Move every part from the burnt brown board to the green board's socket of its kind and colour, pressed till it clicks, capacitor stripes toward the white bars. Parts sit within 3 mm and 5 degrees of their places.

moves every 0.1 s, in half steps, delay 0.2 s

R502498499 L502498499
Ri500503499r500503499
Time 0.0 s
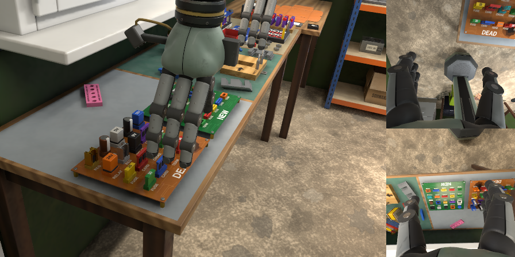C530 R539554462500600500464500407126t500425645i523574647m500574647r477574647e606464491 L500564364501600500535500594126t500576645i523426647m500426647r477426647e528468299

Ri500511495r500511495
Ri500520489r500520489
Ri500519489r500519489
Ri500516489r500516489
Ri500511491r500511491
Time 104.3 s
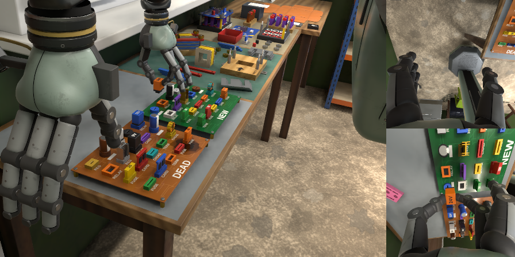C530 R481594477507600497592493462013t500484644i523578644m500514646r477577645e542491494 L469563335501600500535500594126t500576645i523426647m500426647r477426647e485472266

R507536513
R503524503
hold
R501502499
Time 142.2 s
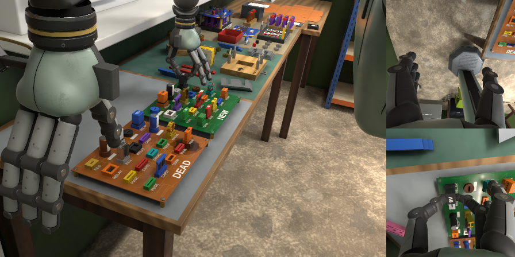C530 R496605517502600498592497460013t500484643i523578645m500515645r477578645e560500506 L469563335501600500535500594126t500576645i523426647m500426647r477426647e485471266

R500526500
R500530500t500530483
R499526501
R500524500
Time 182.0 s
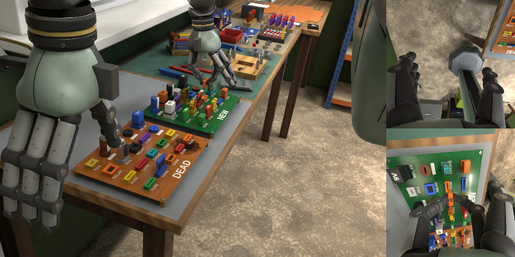C530 R513602497513599494591485462000t500490644i523578645m500507646r477589640e569497508 L469563336501600500535500594126t500576645i523426647m500426647r477426647e486473266

R501504499
hold
hold
hold
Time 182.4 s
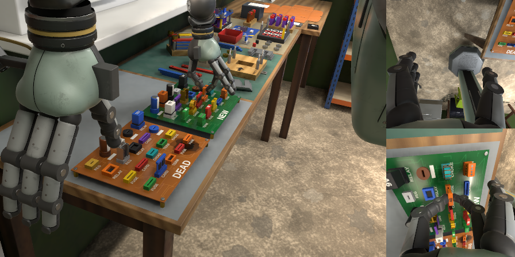C530 R513606497513599494591486462000t500490644i523578645m500507646r477589640e568499508 L469563335501600500535500594126t500576645i523426647m500426647r477426647e486473266

hold
R500500497
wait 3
R500500500
R501502501501500499500
R503506500
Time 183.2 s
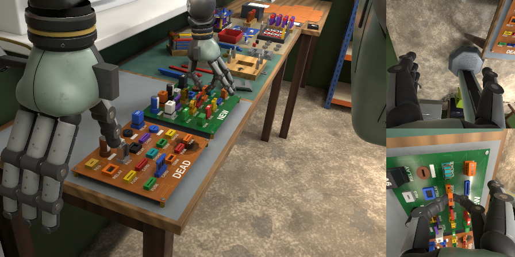C530 R513606497513599494591486462000t500490644i523578645m500507646r477589640e568499508 L469563335501600500535500594126t500576645i523426647m500426647r477426647e486473266

R501510499
R501510499
R500512500
R499518501
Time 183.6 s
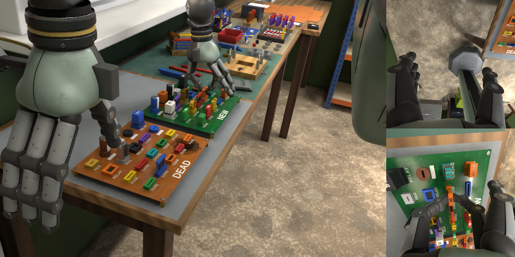C530 R513607497514599495591485462000t500490643i523578645m500507646r477589640e566499507 L469563335501600500535500594126t500576645i523426647m500426647r477426647e486473266

R497522503t500529482
R497526503t500530481m500455463
R497528503
R499528501
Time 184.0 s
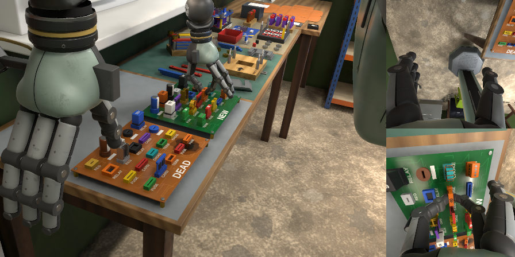C530 R512609497514599495591485462000t500491643i523578645m500508645r477589640e565500507 L469563335501600500535500594126t500576645i523426647m500426647r477426647e486473266

R499526501
hold
hold
R500516500
R503508500
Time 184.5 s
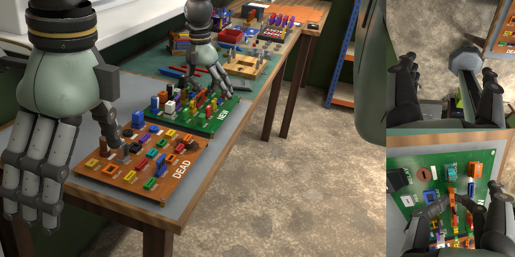C530 R512610497514599495591485462000t500493642i523578645m500510645r477589640e564501507 L469563335501600500535500594126t500576645i523426647m500426647r477426647e485473266

R503502500
R501500499
R501500499
R501500499
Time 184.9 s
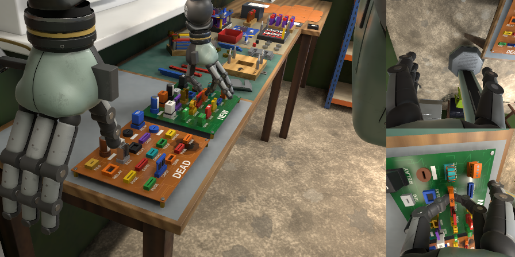C530 R512609497514599495591485462000t500493642i523578645m500510645r477589640e565500507 L469564335501600500535500594126t500576645i523426647m500426647r477426647e486473266

hold
hold
R501498499501502504500
R503494497501502507500
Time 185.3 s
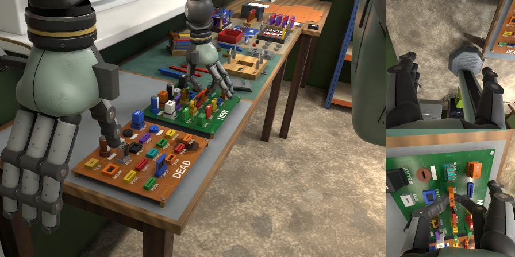C530 R512609497514599495591485462000t500492643i523578645m500509645r477589640e565500507 L469563335501600500535500594126t500576645i523426647m500426647r477426647e486473266

R503494497503500506500
R501494499
hold
hold
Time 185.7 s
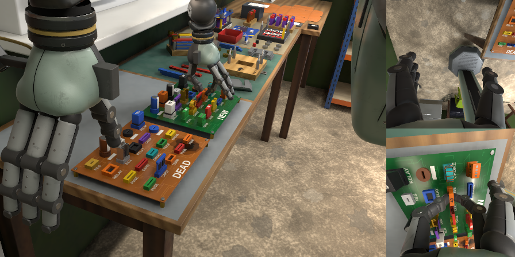C530 R512609497511599496592489461000t500492643i523578645m500509646r477589640e568500508 L469563336501600500535500594126t500576645i523426647m500426647r477426647e486473266

R500496500t500516491m500473485
R500498500t500500499m500499500
Rt500499500m500499500
Rm500500499
Rt500499500m500500499
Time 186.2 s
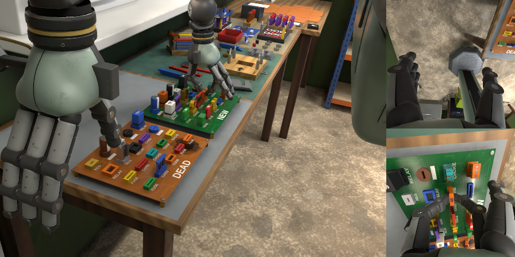C530 R512609497511599496592489461002t500491643i523578645m500510646r477589640e568500508 L469563335501600500535500594126t500576645i523426647m500426647r477426647e486473266

hold
R501496499t500495500i500502499m500503500r500501499
R501490499t500490501i500513493m500508500r500507495
R499474496t500490501i500517490m500510500r500509493
R494460489t500492501i500517489m500506500r500508494
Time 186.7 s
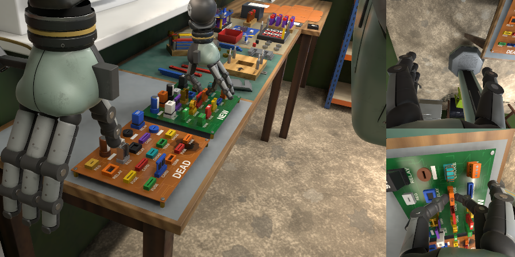C530 R512608497511599496592489461009t500487643i523579645m500514646r477588641e568500508 L469563335501600500535500594126t500576645i523426647m500426647r477426647e486473266

R476452470i500511492r500504497
R457454450499500501500i500508493r500504497
R441470434500500503500r500504497
R436486426501500504500r500504496
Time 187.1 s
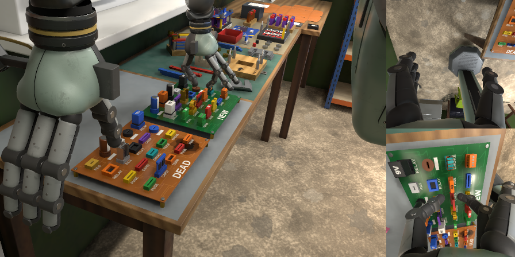C530 R510601495510599496592489461025t500479645i523597634m500521646r477594637e568497508 L469563336501600500535500594126t500576645i523426647m500426647r477426647e486473266

R434496424501500504500i500502498r500504496
R434498424501500504500e427494465
R436500426503500506500r500503497e428492461
R433498426501498507500
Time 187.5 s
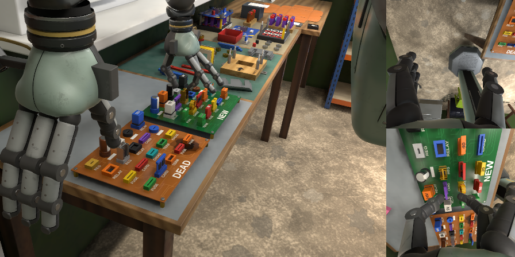C530 R495598478508600497592492461026t500478645i523602629m500521646r477596635e555496503 L469563335501600500535500594126t500576645i523426647m500426647r477426647e486473266

R433498426500498506500
R434500427501500504500
R441508431501500504500r500505496
R450514443
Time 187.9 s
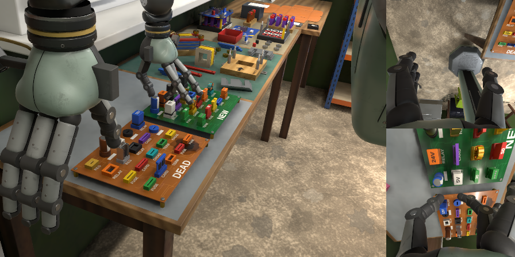C530 R482598464504600498592495462026t500478645i523602629m500521646r477595635e540495494 L469563335501600500535500594126t500576645i523426647m500426647r477426647e486473266

R468524461
R485530481r500504496
R497530494r500504497
R500520500
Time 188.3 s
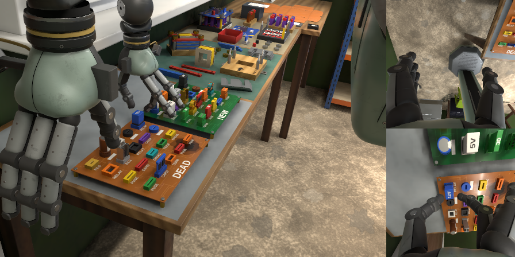C530 R471602451503600499592496462026t500478645i523602629m500521646r477599632e528498484 L469564335501600500535500594126t500576645i523426647m500426647r477426647e486473266

hold
R503500500
R503498500
hold
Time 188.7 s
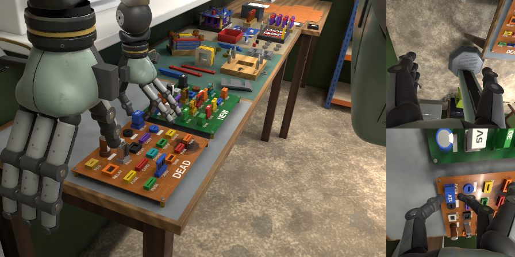C530 R470606450503600498592497462026t500478645i523602629m500521646r477602629e527501483 L469563335501600500535500594126t500576645i523426647m500426647r477426647e486473266

hold
hold
R503500503
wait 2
R503498500
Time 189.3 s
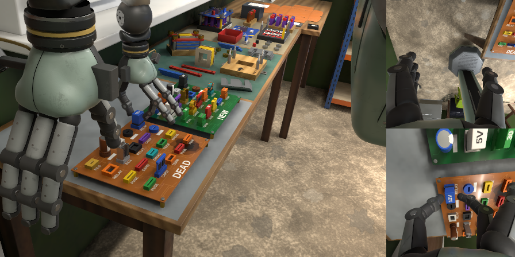C530 R470606451503600498592497462026t500478645i523602629m500521646r477603629e527501483 L469563335501600500535500594126t500576645i523426647m500426647r477426647e486473266

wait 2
R503500500t500503500m500497500
R501500499501500501500t500504500m500496500
Rt500504500m500496500
Rt500504500m500496500
Rt500499500m500496500
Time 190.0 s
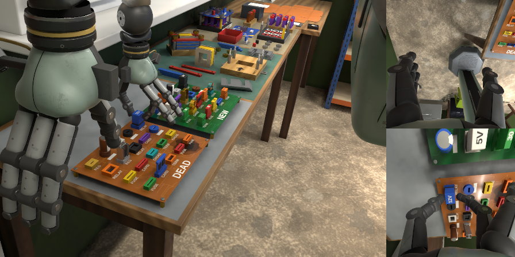C530 R470606451502600499592497462022t500480645i523602629m500519646r477603629e527501483 L469563335501600500535500594126t500576645i523426647m500426647r477426647e486473266

Rm500496500
Rt500507498i500500501m500491497r500499501
Rt500521491i500497503m500474486r500495504
Rt500532483i500494505m500460472r500494505
Rt500533481i500494505m500456468r500494505
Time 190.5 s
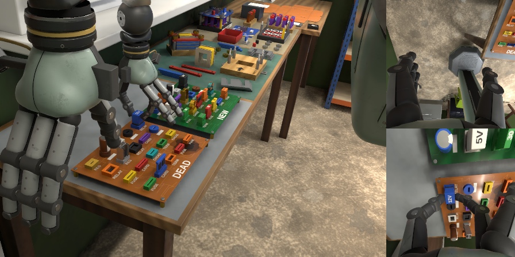C530 R470606451502600499592498462016t500481645i523602629m500514646r477602629e527501483 L469563335501600500535500594126t500576645i523426647m500426647r477426647e486473266

Ri500494505r500494505
R503492500i500494505r500494505
R503486500i500493505r500493505
R503480500i500493505r500494504
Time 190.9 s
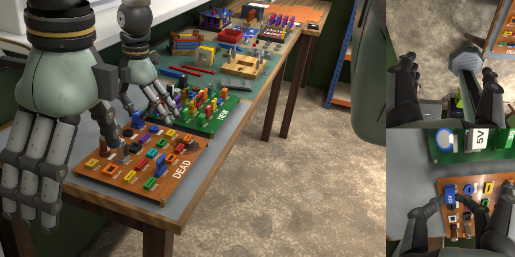C530 R470606451502600499592498462013t500483644i523596635m500514645r477595636e527501483 L469564335501600500535500594126t500576645i523426647m500426647r477426647e486473266

R503472500
R501464499i500495503r500496502
R504466501i500497502m500456468r500496502
R510466510r500496502
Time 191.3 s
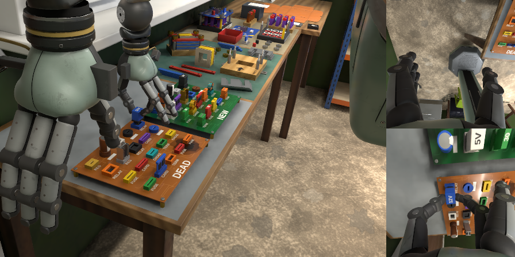C530 R470602451502600499592498462013t500484644i523588640m500514646r477588640e528500484 L469563335501600500535500594126t500576645i523426647m500426647r477426647e486473266

R514458523i500498501r500495502e520472514
R531458548499500499500i500499500r500495502e538472530
R547464571r500495502e556474543
R558480586499500499500i500498501r500496502
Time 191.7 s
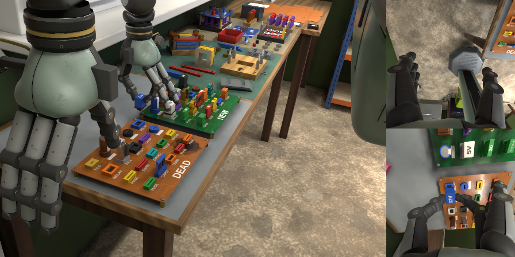C530 R472594454502600499592498462013t500484644i523585642m500514646r477582643e531495486 L469564335501600500535500594126t500576645i523426647m500426647r477426647e486473266

R561492588i500496502
R561500591499500496500
R560500590
R560500590499500496500
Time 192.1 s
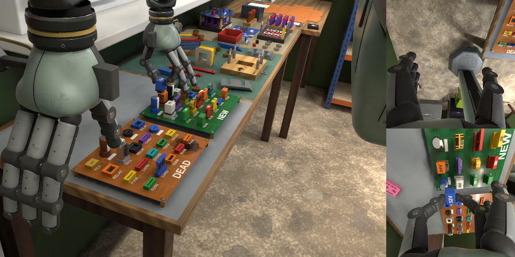C530 R484591472503600498592497462013t500484644i523582643m500514646r477578645e545492496 L469563335501600500535500594126t500576645i523426647m500426647r477426647e486473266

R560504587i500498501
R557516581500500497500e548506520
R550532571
R533542548
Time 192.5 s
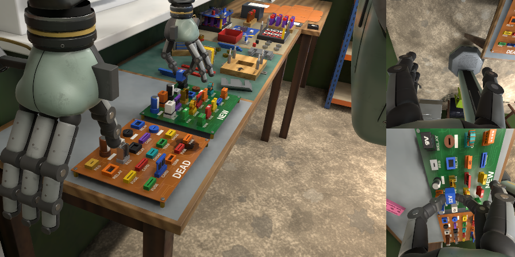C530 R496592492505600497592494462013t500484644i523580644m500514646r477577645e559493504 L469563335501600500535500594126t500576645i523426647m500426647r477426647e486473266

R519546526
R507536510
R503524503
R501510499
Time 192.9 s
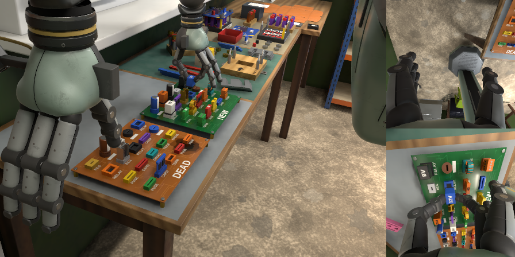C530 R502600501506600497592493462013t500484644i523580645m500514646r477577645e565497507 L469563336501600500535500594126t500576645i523426647m500426647r477426647e486473266

hold
hold
hold
hold
hold
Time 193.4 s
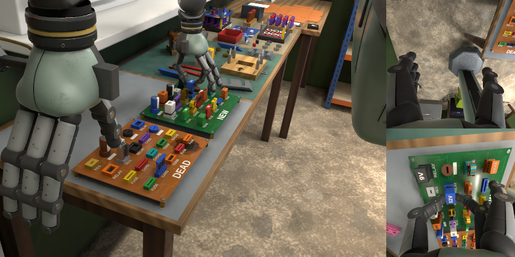C530 R502604501506600497592493462013t500484644i523580645m500514646r477577645e564498507 L469563335501600500535500594126t500576645i523426647m500426647r477426647e486473266

R500496497
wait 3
R501502499
R501504499
R501506499
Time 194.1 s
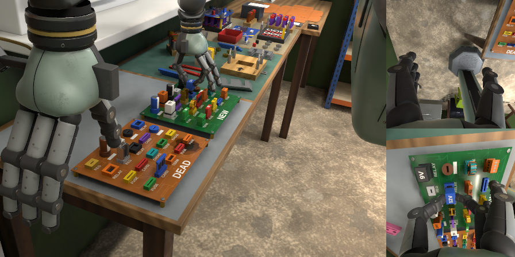C530 R502603501506600497592493462013t500484644i523580645m500514646r477577645e564498507 L469563335501600500535500594126t500576645i523426647m500426647r477426647e486473266

R501506499
R503508500
R503512500
R501516501
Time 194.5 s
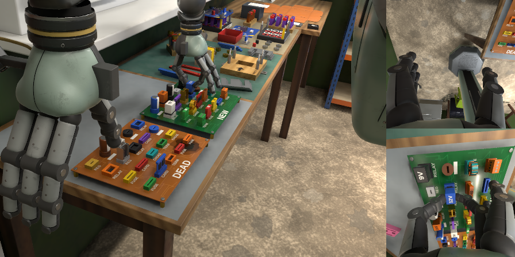C530 R502605501506600497592493462013t500484644i523580645m500514646r477577645e564499507 L469563335501600500535500594126t500576645i523426647m500426647r477426647e486473266

R500522500
R500528500t500529484i500499500
R500532500
R501532501e490522498
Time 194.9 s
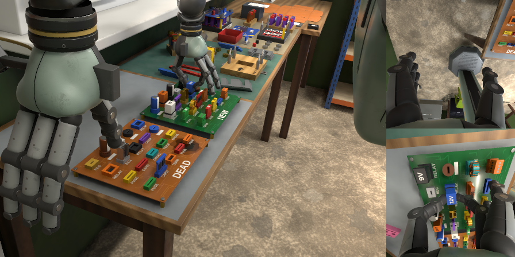C530 R502606501506600497592494462013t500486642i523580645m500516645r477577645e563499506 L469563335501600500535500594126t500576645i523426647m500426647r477426647e486473266

R501530501e494524500
R501524499500500500500e499518501
hold
R501516499
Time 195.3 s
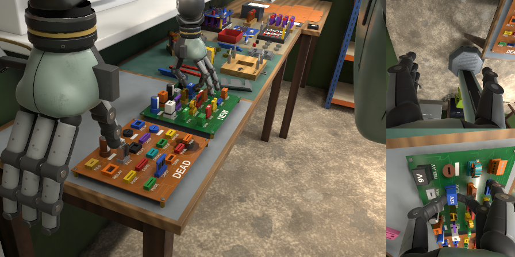C530 R501607501506600497592493462013t500487642i523578645m500517645r477577645e562501506 L469564335501600500535500594126t500576645i523426647m500426647r477426647e485472267

R503506497
R503502497
R503498497
hold
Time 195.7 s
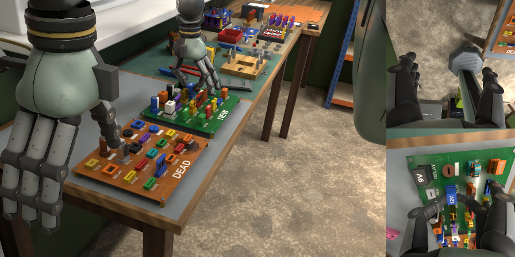C530 R502607501507600497592493462013t500486642i523579645m500516645r477577645e563502506 L469564335501600500535500594126t500576645i523426647m500426647r477426647e485473266

Rt500529483i500499500m500454469
hold
hold
R501498499501500504500
R501496499503500506500
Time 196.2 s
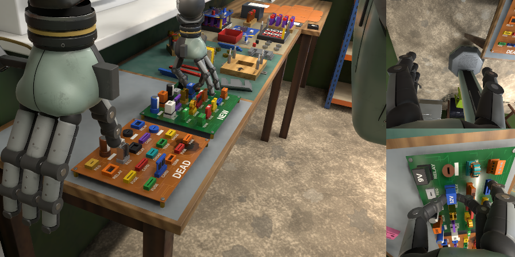C530 R502607501506600497592493462013t500486642i523577645m500516645r477577645e563502507 L469563335501600500535500594126t500576645i523426647m500426647r477426647e486473266

R501494499
hold
hold
R500496497t500516493m500474488
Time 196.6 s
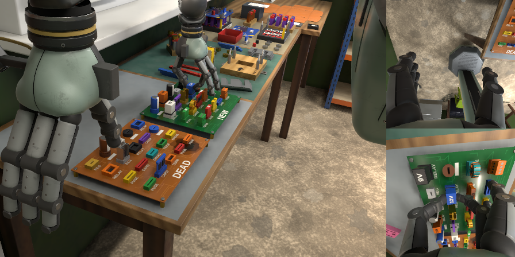C530 R502607501504600498592495462013t500485643i523577645m500516645r477577645e565502507 L469563335501600500535500594126t500576645i523426647m500426647r477426647e486473266

R501498499t500500499m500499500
R501500499t500499500m500500501
Rm500500499
R501500499t500500499m500500499
R501498499t500499500i500502499m500500499r500502499
R501496499
R500490497
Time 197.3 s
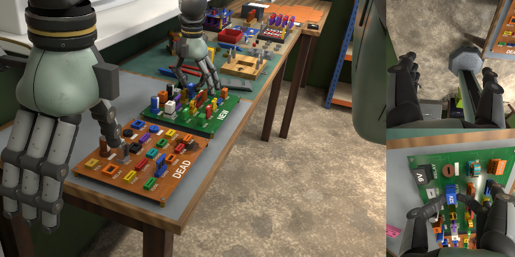C530 R502607501504600498592496462018t500483643i523577645m500518645r477577645e565502507 L469563335501600500535500594126t500576645i523426647m500426647r477426647e486473266

R500474489
R497460475
R494464442i500502499r500502499
R488476414t500498501i500512494m500501501r500512494
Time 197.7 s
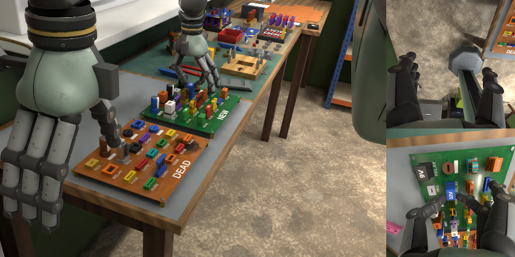C530 R501603500504600499592496462019t500482643i523579644m500518645r477579645e566501507 L469563335501600500535500594126t500576645i523426647m500426647r477426647e486473266

R486488397499500499500t500497501i500516491m500502501r500516490
R486496391499500496500t500496501i500513492m500502501r500515490e447490480
R486498391t500497501i500511492r500512491
R484498392497500497500i500509493r500508494
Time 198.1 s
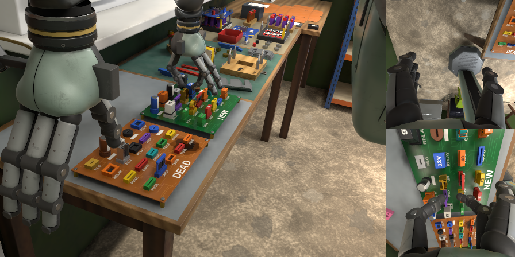C530 R499599481504600498592495462022t500481644i523591638m500519646r477591638e561499506 L469563335501600500535500594126t500576645i523426647m500426647r477426647e486473266

R486500391497500497500t500498501r500505496
R486500391497500497500m500501500r500503498
R486498391497500497500
R484498392496500496500i500501499r500501499e429488447
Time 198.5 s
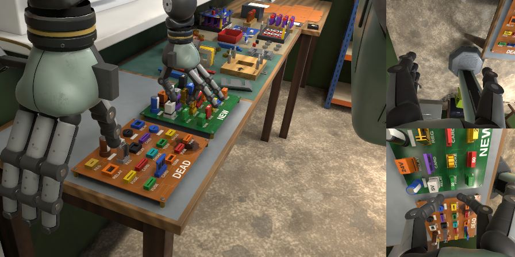C530 R496599458507600497592492462025t500478645i523601630m500520646r477601631e548498500 L469563335501600500535500594126t500576645i523426647m500426647r477426647e486473266

R486498391e426480435
R484498392499500496500e429490433
R487500390e433504431
R486500394499500499500e441508434
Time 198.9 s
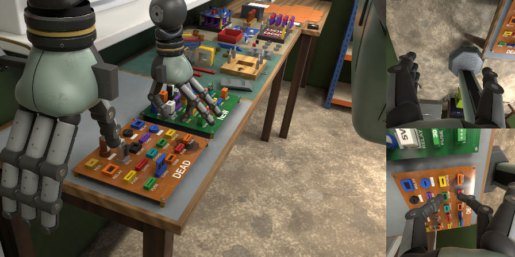C530 R493599434510599496592489462026t500478645i523602629m500521646r477602629e533496488 L469563335501600500535500594126t500576645i523426647m500426647r477426647e486472266

R488504399
R490510409499500499500
R492522435
R498532463
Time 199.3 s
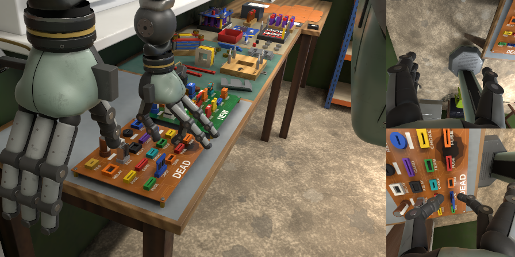C530 R490599414512599495592487462026t500478645i523602629m500521646r477602629e519498473 L469564335501600500535500594126t500576645i523426647m500426647r477426647e486473266

R500528486
R501522499
hold
hold
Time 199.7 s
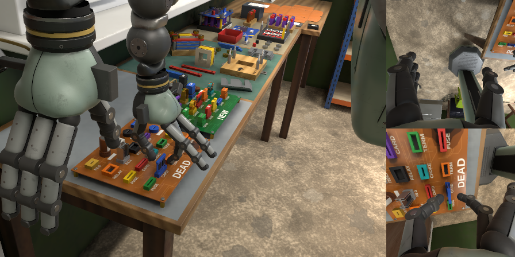C530 R489605404513599495591486462026t500478645i523602629m500521646r477602629e514503465 L469564335501600500535500594126t500576645i523426647m500426647r477426647e486473266

R503498500
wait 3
R503500503
hold
R503500503
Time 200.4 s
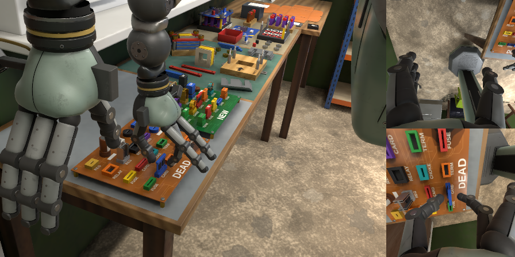C530 R489607404512599495591487462026t500478645i523602629m500521646r477602629e514504466 L469564335501600500535500594126t500576645i523426647m500426647r477426647e486473266

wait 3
R503500500t500503500m500497500
R504502501499500501500t500505500m500496500
Rt500505500m500496500
R501498501t500505500m500496500
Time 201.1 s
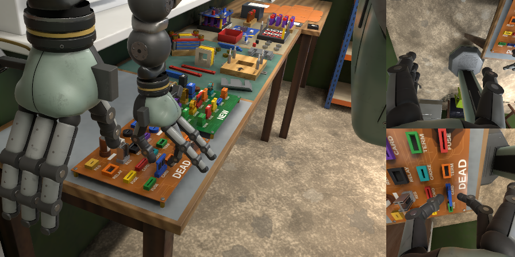C530 R489607405512599495591487462025t500478645i523602629m500520646r477602629e514504466 L469564335501600500535500594126t500576645i523426647m500426647r477426647e486473266

Rt500505500m500496500
R501498501t500505500m500496500
Rt500505500m500496500
Rt500505500m500496500
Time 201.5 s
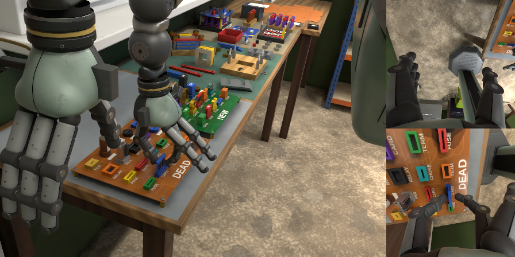C530 R489607405512599494592487462014t500484645i523602629m500516646r477602629e514504466 L469563335501600500535500594126t500576645i523426647m500426647r477426647e486473266

Rt500505500m500496500
Rt500505500m500495500
Rt500499500m500495500
Rt500505498m500494497
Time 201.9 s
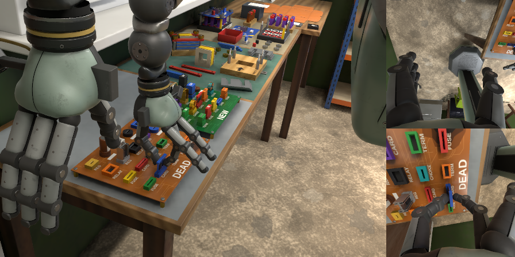C530 R489607405512599494592487462005t500489645i523602629m500511646r477602629e514504466 L469564335501600500535500594126t500576645i523426647m500426647r477426647e486473266

Rt500514493i500496504m500480489r500495504
Rt500524487i500494505m500469480r500494505
Rt500525485i500494505m500467477r500494505
Ri500494505m500466477r500494505
